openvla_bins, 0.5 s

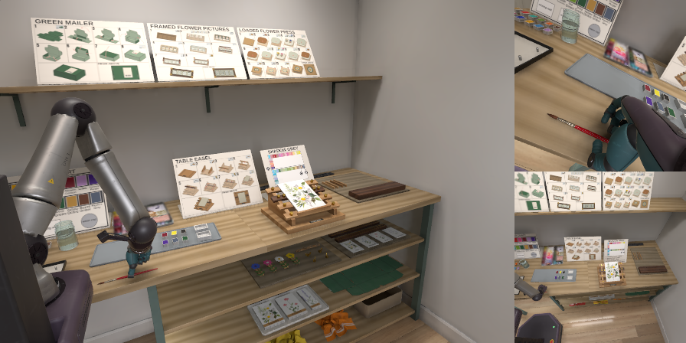R -421 336 949, -20 96 18, -34 -24 91, 18, tips 17 24 107, 17 70 108, 6 43 74, -10 41 65, -21 39 59. Base. Camera 580, -4 -96 -27

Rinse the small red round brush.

124 62 109 128 128 128 75 128 127 128 128 128 128 128 128 128 128 128 129 128 128 128 128 128 128
